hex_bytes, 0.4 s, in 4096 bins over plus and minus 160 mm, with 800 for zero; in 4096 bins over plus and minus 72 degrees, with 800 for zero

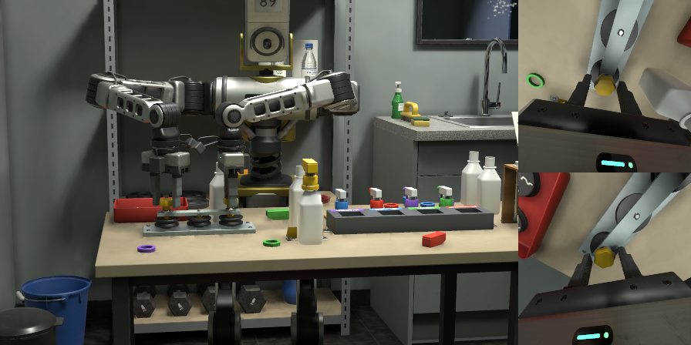R -224 387 1976, 0 100 0, 87 0 -50, 48. L -69 388 1996, 0 100 0, -20 0 98, 48. Base. Camera 464, 0 16 99, 100 0 0

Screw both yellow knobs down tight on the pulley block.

7FF7FF8078027FE2AC90B7FD7FC8038018002AB90F800800800
